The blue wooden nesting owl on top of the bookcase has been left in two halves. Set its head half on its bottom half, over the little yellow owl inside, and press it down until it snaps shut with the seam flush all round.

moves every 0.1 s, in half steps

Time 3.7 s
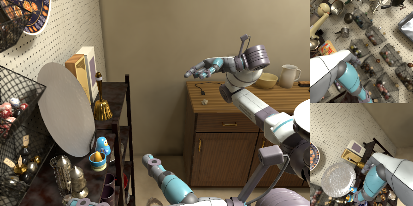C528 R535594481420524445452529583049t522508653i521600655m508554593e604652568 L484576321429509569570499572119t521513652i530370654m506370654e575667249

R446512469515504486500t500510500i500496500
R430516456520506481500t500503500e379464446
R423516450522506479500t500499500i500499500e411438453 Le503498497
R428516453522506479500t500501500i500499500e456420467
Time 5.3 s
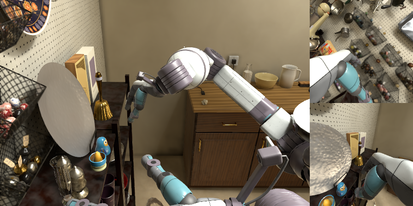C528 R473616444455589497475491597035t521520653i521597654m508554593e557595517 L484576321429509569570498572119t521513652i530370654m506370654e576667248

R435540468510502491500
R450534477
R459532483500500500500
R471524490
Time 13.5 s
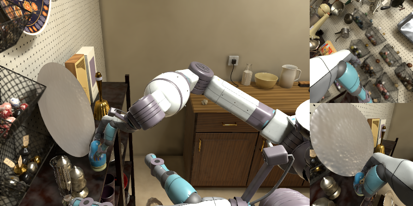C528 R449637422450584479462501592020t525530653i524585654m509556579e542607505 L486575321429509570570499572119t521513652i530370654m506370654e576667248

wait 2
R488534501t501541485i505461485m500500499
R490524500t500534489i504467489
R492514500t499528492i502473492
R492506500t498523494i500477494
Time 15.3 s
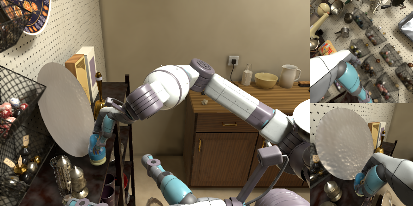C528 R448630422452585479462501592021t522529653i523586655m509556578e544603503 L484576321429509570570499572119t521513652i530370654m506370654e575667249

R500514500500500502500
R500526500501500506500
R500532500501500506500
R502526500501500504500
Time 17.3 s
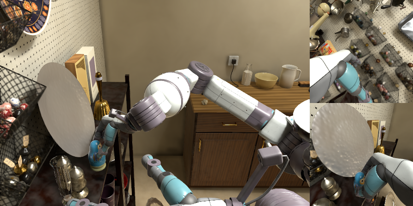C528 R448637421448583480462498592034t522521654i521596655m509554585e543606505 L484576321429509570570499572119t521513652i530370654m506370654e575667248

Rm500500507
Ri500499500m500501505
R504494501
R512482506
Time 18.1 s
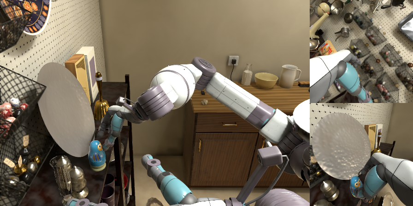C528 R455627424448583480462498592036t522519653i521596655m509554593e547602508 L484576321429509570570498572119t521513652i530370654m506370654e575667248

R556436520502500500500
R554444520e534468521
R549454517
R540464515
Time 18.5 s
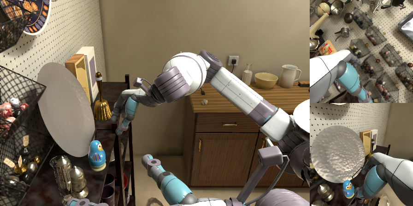C528 R467615428448583481462498592036t522519653i521596655m509554593e554596513 L484576321429509570570499572119t521513652i530370654m506370654e576667248

R531472511
R523480509
R513486505
R507494503
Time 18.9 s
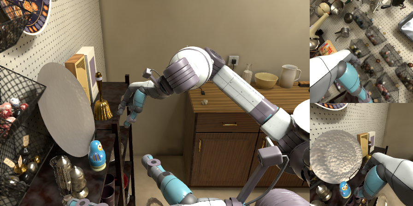C528 R472610430448583481462498592036t522519653i521596655m509554593e557594516 L484576321429509570570498572119t521513652i530370654m506370654e575667248

hold
hold
hold
hold
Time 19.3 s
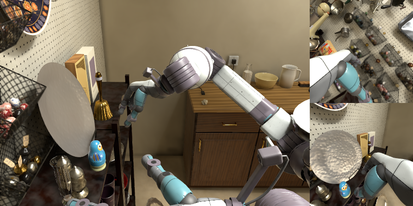C528 R472610430448583481462498592036t522519653i521596655m509554593e557594516 L484576321429509570570498572119t521513652i530370654m506370654e575667249

hold
hold
hold
hold
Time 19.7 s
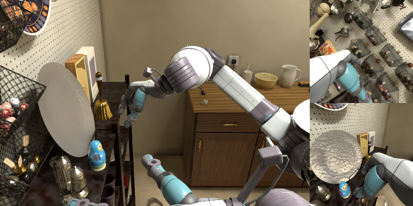C528 R472610430448583481462498592036t522519653i521596655m509554593e557594516 L484576321429509570570498572119t521513652i530370654m506370654e575667248

done
